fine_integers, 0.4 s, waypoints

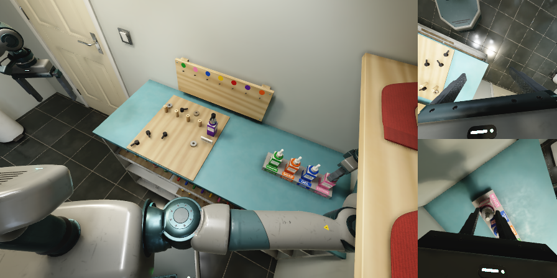R 243 -912 131, 0 0 -100, -30 95 0, 46. L 640 288 307, 0 0 -100, 0 100 0, 128. Base. Camera -26 -279 894, 56 -9 -82, -11 -99 4
24332,-91174,13082,4807,-31035,20,4597,64004,28835,30706,16,-31394,-9,12800,0,0,0

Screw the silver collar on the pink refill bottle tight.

24317,-91187,13102,20124,-24115,-23,4596,64005,28839,30699,15,-31405,8,12800,1,-14,2
